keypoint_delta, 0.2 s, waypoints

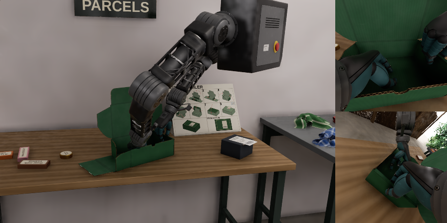R -8 535 1520, -1 99 10, -69 6 -72, 2, tips 16 32 125, 17 53 124, 7 45 62, -10 43 56. L -96 582 1441, 37 83 41, 74 0 -68, 10, tips 18 -30 123, 17 -67 124, 6 -44 71, -10 -40 63. Base. Camera 597, 1 25 97, 100 -3 0

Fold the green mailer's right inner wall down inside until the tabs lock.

R501499498497500496503500503t500511497i501496498m500500500r500500499 L506512496498499504505499498t498500500i499502499m500500498r500500498 B500500500
